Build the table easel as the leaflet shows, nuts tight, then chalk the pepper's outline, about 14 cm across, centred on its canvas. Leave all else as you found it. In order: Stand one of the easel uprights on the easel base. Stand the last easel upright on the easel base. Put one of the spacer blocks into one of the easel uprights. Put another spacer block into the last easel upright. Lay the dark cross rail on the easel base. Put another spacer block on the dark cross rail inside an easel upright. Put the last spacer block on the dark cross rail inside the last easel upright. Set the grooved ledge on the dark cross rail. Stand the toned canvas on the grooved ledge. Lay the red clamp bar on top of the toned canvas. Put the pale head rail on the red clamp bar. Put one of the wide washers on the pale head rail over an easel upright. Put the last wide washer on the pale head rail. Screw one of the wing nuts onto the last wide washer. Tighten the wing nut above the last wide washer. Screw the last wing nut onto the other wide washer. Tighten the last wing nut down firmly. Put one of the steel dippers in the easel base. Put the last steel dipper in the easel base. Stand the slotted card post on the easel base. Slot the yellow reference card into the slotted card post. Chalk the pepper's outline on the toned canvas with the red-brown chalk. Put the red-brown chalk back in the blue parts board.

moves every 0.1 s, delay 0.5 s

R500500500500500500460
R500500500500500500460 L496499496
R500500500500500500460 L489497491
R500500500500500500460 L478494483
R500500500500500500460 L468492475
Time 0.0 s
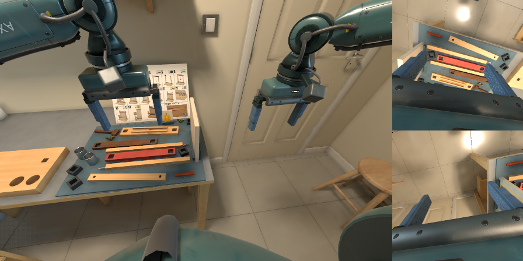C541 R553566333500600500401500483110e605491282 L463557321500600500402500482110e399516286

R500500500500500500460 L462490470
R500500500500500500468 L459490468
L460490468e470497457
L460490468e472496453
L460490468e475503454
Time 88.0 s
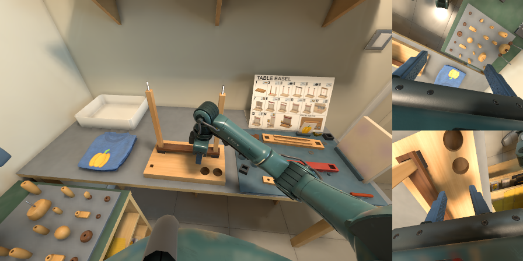C541 R507617344486599509479506402044e573591301 L415544282500600499402500482110e368523235

R550503501504509516500
R550504505503508516500
R548508507502507513500
R544512508502506509500
R528515507501503505500
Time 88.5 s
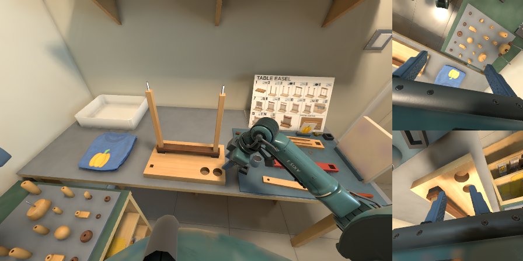C541 R530617340463591522462507408044e597596281 L415545282500600499402500482110e368523235

R509517505
R499513502500501500500
hold
hold
hold
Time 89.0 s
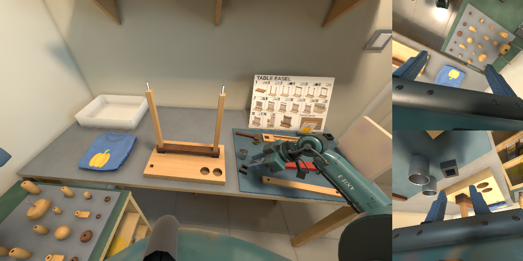C541 R555621343447579531449500414044e612591258 L415545282500600499402500482110e368523235

R498506502
R496513504
R494520505
R493524506
R493521505
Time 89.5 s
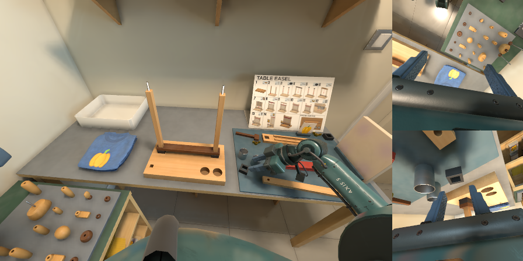C541 R556625344446578532449500414044e612593256 L415545282500600499402500482110e368523235

R495516503
R497511502
R498509501
R498505501
hold
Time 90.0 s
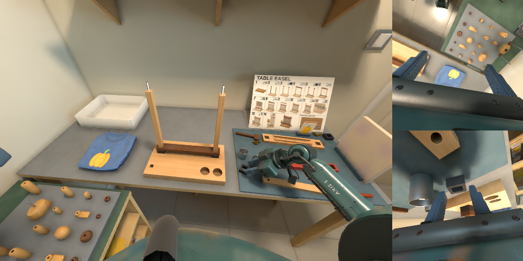C541 R553634346446578532449500414044e608596258 L415545282500600499402500482110e368523235

hold
R500500500500499500460
R500500500501499500460
R500500500500500500461
hold
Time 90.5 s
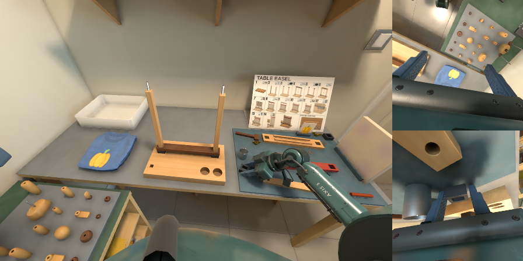C541 R551639347447578532449500414044e606598258 L415545282500600499402500482110e368523235

hold
hold
R500493500
R499484500501499500500
R492474499503497498500
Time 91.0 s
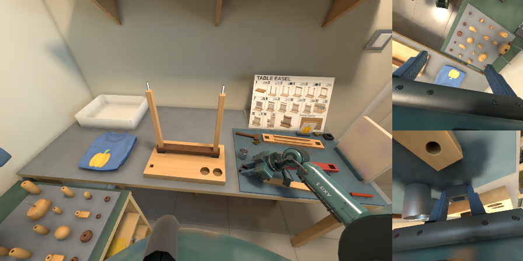C541 R551639347446578532449500414035e606598258 L415545282500600499402500482110e368523236

R484469498505494496500
R481473499508490494500
R482480499510487493500
R485486499510486492500
R487488499510486492500
R489490500510486492500
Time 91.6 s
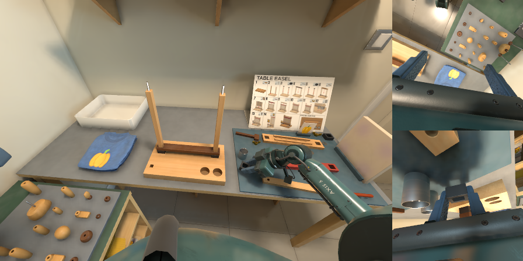C541 R550633347447578532451502413035e607596259 L415545282500600499402500482110e368523235

R490490499510487492500
R490490499510486492500
R489490499510486492500
R489490500510486492500
R490490500509486492500
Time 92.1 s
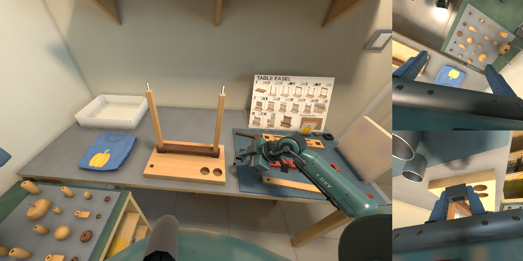C541 R541622346450579534473524407035e608594265 L415545282500600499402500482110e368523235

R490490500509486491500
R489490499509487491500
R489490499509487491500
R490490499509486491500
R490490500509485491500
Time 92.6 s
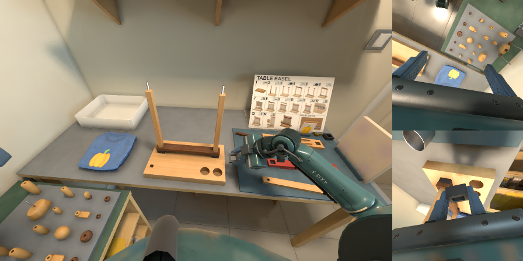C541 R535617345453580537502543410035e609592269 L415545282500600499402500482110e368523235

R490490500509486491500
R489490500509486491500
R489490499508486491500
R490490499508486491500
R490490500508486491500
